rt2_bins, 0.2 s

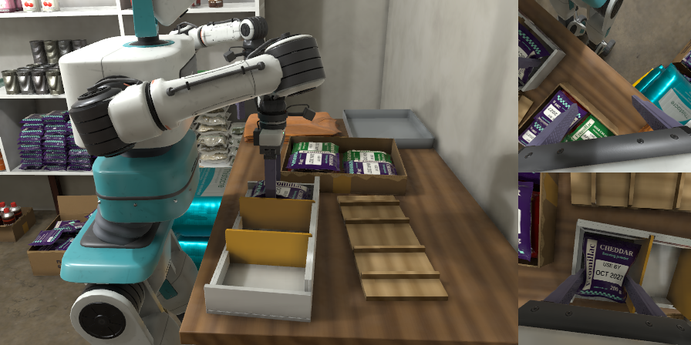R 314 73 69, -1 -5 -100, -13 -99 5, 93. L 271 360 168, 0 0 -100, -71 70 0, 128. Base. Camera 307 -919 560, -2 91 -40, 100 1 -3

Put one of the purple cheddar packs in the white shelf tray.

0 129 128 105 128 128 128 74 128 128 128 128 128 128 1 128 128 128
